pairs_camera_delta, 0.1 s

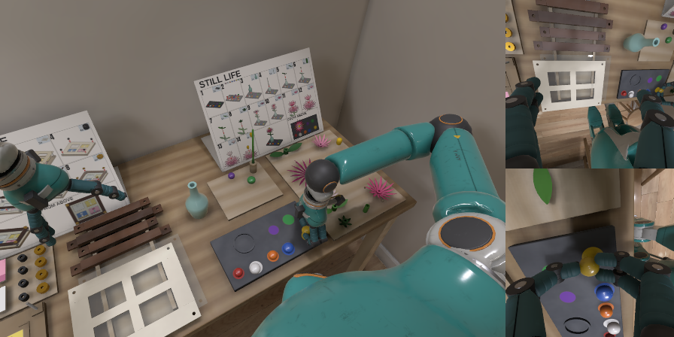R 147 172 809, 0 66 75, 36 70 -62, 16, tips 0 -19 130, 12 14 131, -12 14 131. L -325 90 572, 21 54 81, 85 -51 12, 126, tips 0 75 145, 12 -74 147, -12 -74 147. Base. Camera 750, -1 -66 -75

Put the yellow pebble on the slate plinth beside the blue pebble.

R: position x=+4 y=+11 z=+9 rotation rx=-0.2 ry=+0.1 rz=-0.1 grip=-15 thumb thumb_x=+0 thumb_y=+6 thumb_z=-2 index index_x=+0 index_y=-5 index_z=-3 middle middle_x=+0 middle_y=-6 middle_z=-2 | L: position x=+0 y=+0 z=+0 | base forward=+0 left=+0 turn_left=+0.0
